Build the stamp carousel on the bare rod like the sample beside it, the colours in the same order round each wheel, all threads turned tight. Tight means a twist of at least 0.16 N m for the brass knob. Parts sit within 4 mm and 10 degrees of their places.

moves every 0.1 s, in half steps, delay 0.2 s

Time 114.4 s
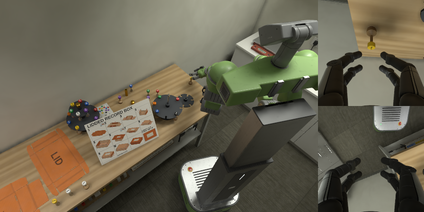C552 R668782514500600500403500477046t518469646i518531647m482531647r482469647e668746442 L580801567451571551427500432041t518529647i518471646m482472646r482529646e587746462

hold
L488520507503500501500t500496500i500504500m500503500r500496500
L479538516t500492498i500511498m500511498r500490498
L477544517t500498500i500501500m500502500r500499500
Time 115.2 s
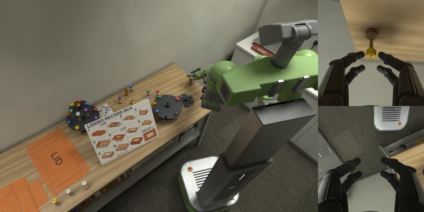C552 R668782514500600500403500477046t518469646i518531647m482531647r482469647e668746442 L576810572451570552427500431028t518522646i518479645m482479645r482522645e587745467

hold
hold
hold
Lt500495500i500505500m500505500r500495500
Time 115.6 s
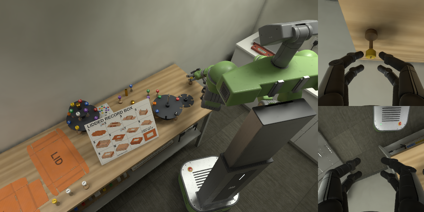C552 R668782514500600500403500477046t518469646i518531647m482531647r482469647e668746442 L576810572452571552427500432034t518525647i518475647m482475646r482525646e586744467

L499500498t500489500i500511500m500511500r500489500
Lt500488500i500512500m500512500r500488500
L499496498t500493498i500511497m500511497r500489497
L498486497t500483491i500526487m500523488r500477488
L497476492500498500500t500474484i500539475m500533478r500467478
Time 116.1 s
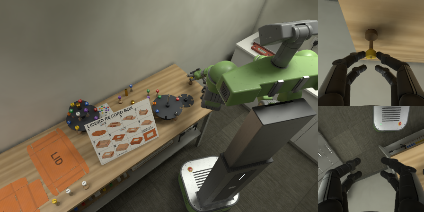C552 R668782514500600500403500477046t518469646i518531647m482531647r482469647e668746442 L576810572452571552427500432020t518517647i518481647m482484647r482516647e586744467

L493458474503494501500t500472485i500539476
L486444452501488502500t500473485i500539476m500526483r500474483
L477438422500480500500t500473485i500539475
L471436400500474500500
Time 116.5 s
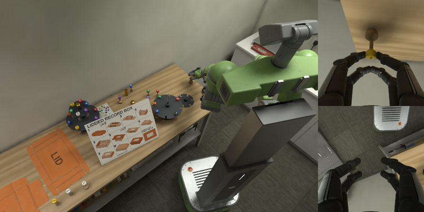C552 R668782514500600500403500477046t518469646i518531647m482531647r482469647e668746442 L575805570451570551428500431016t518516645i518483646m482495641r482505641e586746464

L468438388500470500500
L466436386498468501500
L466438386498468501500
L466440389499468503500
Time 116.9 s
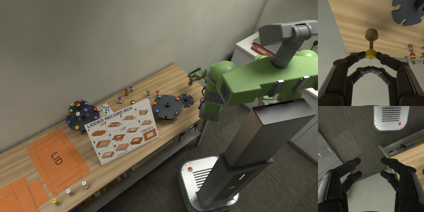C552 R668782514500600500403500477046t518469646i518531647m482531647r482469647e668746442 L570792551444571543440501420016t518516645i518483646m482495641r482505641e582750450

L466440389499468503500
L466440386498466501500
L461448385498466501500
L455460387498468501500
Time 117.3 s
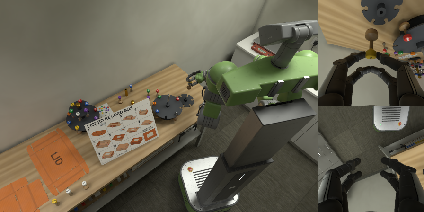C552 R668782514500600500403500477046t518469646i518531647m482531647r482469647e668746442 L562779527436570530458501409016t518516645i518483646m482495641r482505641e579750436

L444484391498468501500
L433504393498468501500
L424520394499466503500
L421526394499466503500
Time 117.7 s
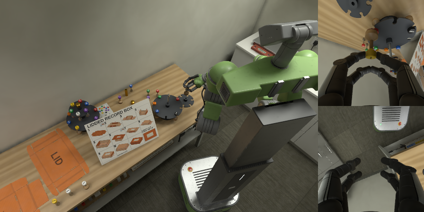C552 R668782514500600500403500477046t518469646i518531647m482531647r482469647e668746442 L553771504431571516479501402016t518516645i518483646m482495641r482505641e574748423

L423528392498468501500
L423528392498468501500
L423528392498468501500
L425530396498468501500
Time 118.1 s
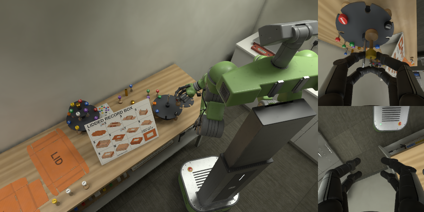C552 R668782514500600500403500477046t518469646i518531647m482531647r482469647e668746442 L537776482430571500501501400016t518516645i518483646m482495641r482505641e571749407

Re500502500 L435544411499470503500e527492457
L449560433499470503500
L469572470498474501500
L488574503498480501500
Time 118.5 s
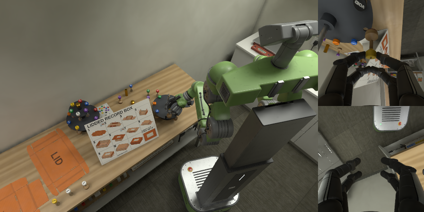C552 R668782514500600500403500477046t518469646i518531647m482531647r482469647e668746442 L522783461431571484523501403016t518516645i518483646m482495641r482505641e575749395

L499556522500488500500
L502530522
L501512513
L502502503
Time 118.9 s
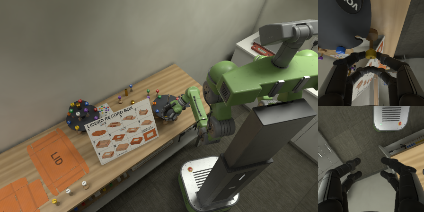C552 R668782514500600500403500477046t518469646i518531647m482531647r482469647e668746442 L518797458434570474537500407016t518516645i518483646m482495641r482505641e576753400

hold
hold
hold
hold
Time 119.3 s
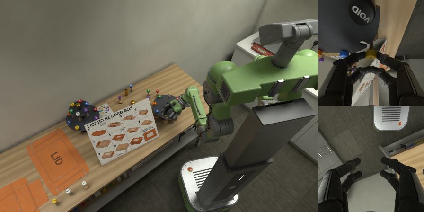C552 R668782514500600500403500477046t518469646i518531647m482531647r482469647e668746442 L518798460434571474537500407016t518516645i518483646m482495641r482505641e575754401

L501502509
L503502519
L504502526
L504504526
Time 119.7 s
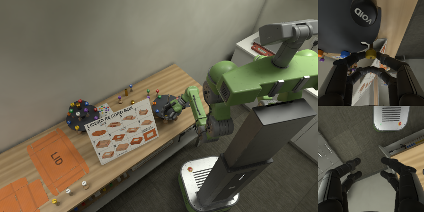C552 R668782514500600500403500477046t518469646i518531647m482531647r482469647e668746442 L519799462434571474537500407016t518516645i518483646m482495641r482505641e575754402

L502508515
L501510506
L502506499
L502502499
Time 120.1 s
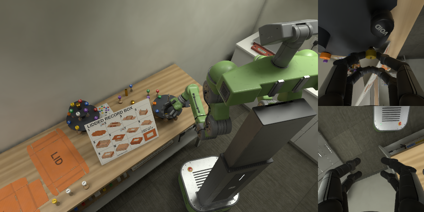C552 R668782514500600500403500477046t518469646i518531647m482531647r482469647e668746442 L519800466434570473537500407016t518516645i518483646m482495641r482505641e574755407

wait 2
L499500498t500479490i500532483m500520488r500480488
Lt500493498i500512496m500507497r500493497
Lt500501500i500500501m500499500r500501500
Lt500501500i500499500
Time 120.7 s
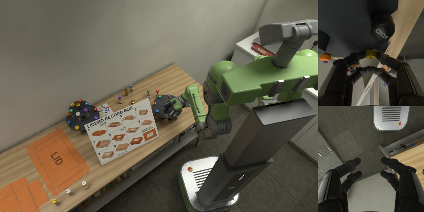C552 R668782514500600500403500477046t518469646i518531647m482531647r482469647e668746442 L519801466434571474537500407017t518516645i518483646m482495641r482505641e574755407

Lt500501499i500499499m500499499r500501499
Lt500501499i500499499m500499500r500501500
Lt500505500i500495500m500492502r500508502
Lt500509500i500492500m500486503r500515503
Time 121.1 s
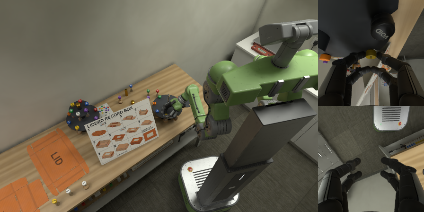C552 R668782514500600500403500477046t518469646i518531647m482531647r482469647e668746442 L519801466434571474537500407022t518519645i518481646m482492641r482507641e574755407

L502494499t500506501i500495500m500487503r500513503
L504484500t500506501i500494500m500487503r500513503
L502460496t500503501m500491502r500509502
L491434489500502500500m500494501
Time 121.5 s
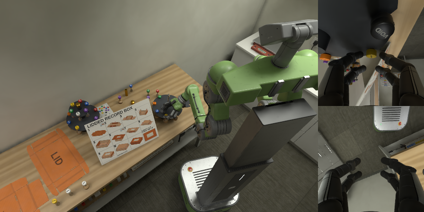C552 R668782514500600500403500477046t518469646i518531647m482531647r482469647e668746442 L519800466434571474537500407036t518526646i518474646m482480645r482520645e574755407

L474416485499504498500m500497501r500503501
L456410490501506497500
L447420517501506497500m500499500r500501500
L448436561500508500500m500499500
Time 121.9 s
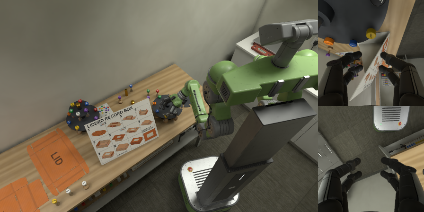C552 R668782514500600500403500477046t518469646i518531647m482531647r482469647e668746442 L515783465435572476534500406042t518529647i518471646m482472647r482528647e575751406

L451454595499512503500
L451468614499512503500
L440486608500510500500
L425506592500508500500
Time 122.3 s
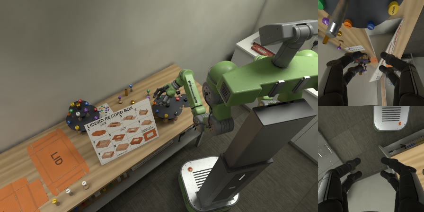C552 R668782514500600500403500477046t518469646i518531647m482531647r482469647e668746442 L505774479433572480528500404042t518529647i518471646m482471647r482528646e571750418

Re500502500 L408528572e458492572
L395542559503504501500
L388550551
L385554551503504501500
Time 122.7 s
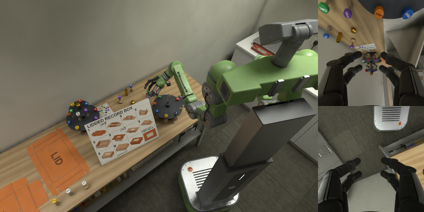C552 R668782514500600500403500477046t518469646i518531647m482531647r482469647e668746442 L485777499433572482525499403042t518529647i518471646m482471647r482528646e560748442

L385558546503510501500
L385558539503520501500
L388560528504532502500
L390560520504540502500
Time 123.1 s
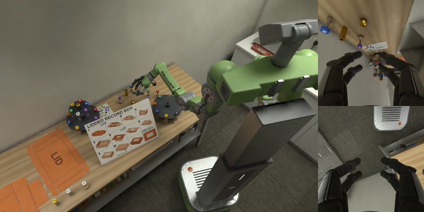C552 R667782514500600500403500477046t518469646i518531647m482531647r482469647e668746442 L460789509432572486519498402042t518529647i518471646m482471647r482528646e547745454

L409552512504540502500
L436536507504532502500
L467522504503520501500
L489510502501508502500
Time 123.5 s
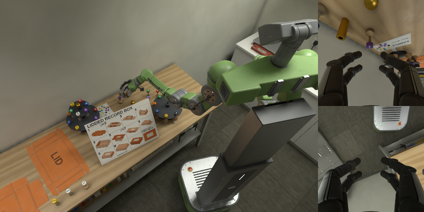C552 R667782514500600500403500477046t518469646i518531647m482531647r482469647e668746442 L442798513429571502496499400042t518529647i518471646m482471647r482528646e538744455

hold
L503500498
hold
hold
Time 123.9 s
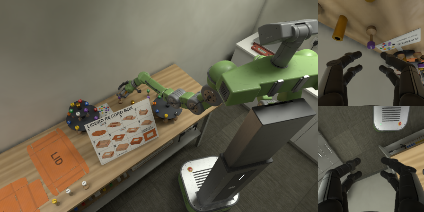C552 R667782514500600500403500477046t518469646i518531647m482531647r482469647e668746442 L439801514429570507490500400042t518529647i518471646m482471647r482529646e536743455

hold
L503500498
hold
L504498500
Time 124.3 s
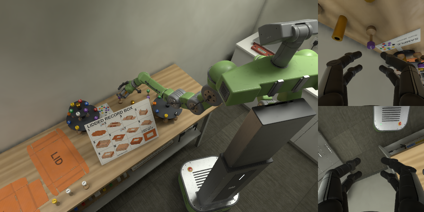C552 R667782514500600500403500477046t518469646i518531647m482531647r482469647e668746442 L439801514429570507490500400042t518529647i518471646m482471647r482529646e536743454

hold
hold
L488518500t500497500i500502500m500503500r500498500
L475536502502502499500t500496499i500505499m500505499r500495499
